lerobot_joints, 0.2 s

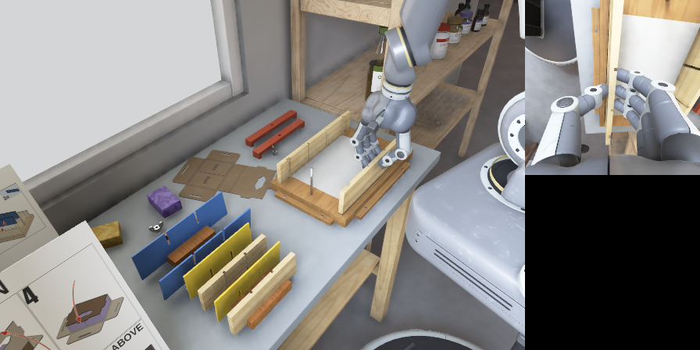R joints 3 19 -9 143 19 18 -56, 404 -56 91, 9 4 -99, 95 28 10, 6, tips 0 -17 175, 30 13 178, 0 12 178, -30 12 178. Torso joints 805. Camera -114 569 675, 67 -39 -62, -55 -84 -6
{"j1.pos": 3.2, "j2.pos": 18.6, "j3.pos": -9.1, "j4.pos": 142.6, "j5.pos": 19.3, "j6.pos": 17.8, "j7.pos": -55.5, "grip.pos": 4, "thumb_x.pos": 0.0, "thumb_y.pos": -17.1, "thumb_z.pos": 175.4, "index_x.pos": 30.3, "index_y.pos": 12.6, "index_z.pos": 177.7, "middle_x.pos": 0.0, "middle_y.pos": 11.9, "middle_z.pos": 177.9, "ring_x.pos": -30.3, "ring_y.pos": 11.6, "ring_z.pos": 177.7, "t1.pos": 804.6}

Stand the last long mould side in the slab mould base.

{"j1.pos": 4.0, "j2.pos": 19.0, "j3.pos": -8.6, "j4.pos": 142.5, "j5.pos": 19.7, "j6.pos": 17.5, "j7.pos": -56.2, "grip.pos": 0, "thumb_x.pos": 0.0, "thumb_y.pos": 0.1, "thumb_z.pos": 167.6, "index_x.pos": 30.3, "index_y.pos": 3.9, "index_z.pos": 174.2, "middle_x.pos": 0.0, "middle_y.pos": 0.0, "middle_z.pos": 172.9, "ring_x.pos": -30.3, "ring_y.pos": 2.8, "ring_z.pos": 173.9, "t1.pos": 804.6}
